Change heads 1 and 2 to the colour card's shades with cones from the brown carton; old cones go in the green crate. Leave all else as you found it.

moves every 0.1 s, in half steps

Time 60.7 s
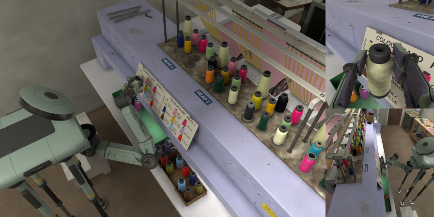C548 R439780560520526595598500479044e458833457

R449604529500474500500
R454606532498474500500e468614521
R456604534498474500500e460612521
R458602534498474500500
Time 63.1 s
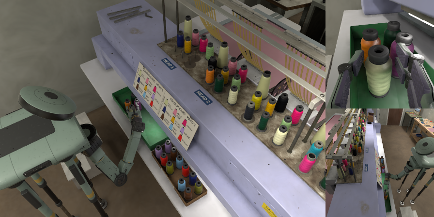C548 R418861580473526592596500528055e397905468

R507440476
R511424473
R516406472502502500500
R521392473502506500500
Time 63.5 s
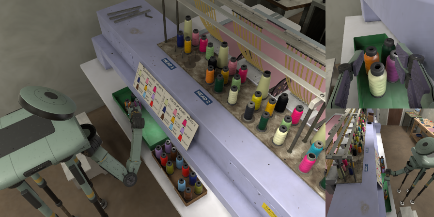C548 R421843575474527593596500527055e415897462

R523388473502508500500
R523386473502510500500
R523386475502514502500
R526388476502516502511
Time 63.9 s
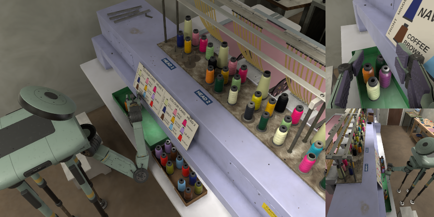C548 R426818569482527595598500518055e437878459

R532386479502516502500
R537388482502518500500
R542390485502520500500
R546388486502522500500
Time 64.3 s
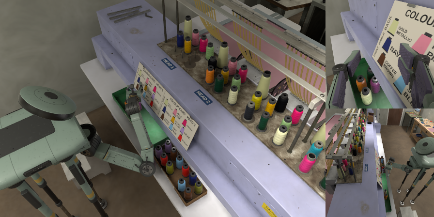C548 R434794565496526596600500504066e451855457

R548390488502522502500
R549394489502520502500
R555392490502522500500
R560396493500524500500
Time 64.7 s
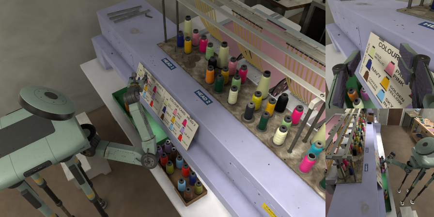C548 R446770563511526596599500489066e458831456

R569404497500528500500
R579412504502530500500e502414510
R590424507502530500500e499428516
R599436514502532500500
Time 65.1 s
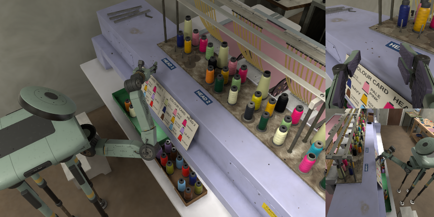C548 R463752564531527591595501468066e458812458

R608452518502534498500
R611466521502532498500
R616478526500532500500
R617488530500534500500
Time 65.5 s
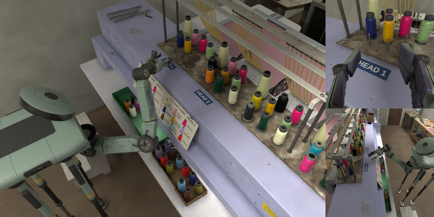C548 R487744569551527582585500447066e457800462

R617492530502534498500
R617494530502532498500e500476547
R619496530500532498500
R615496531500532498500
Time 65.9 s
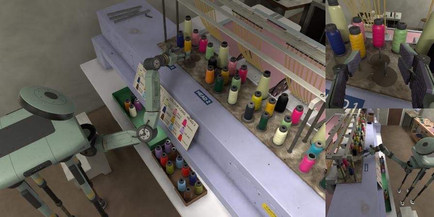C548 R513742576569527567570500429066e457793472

R613496529502532498500
R602496527502528500500
R578498520500522498500
R552500513500516498500
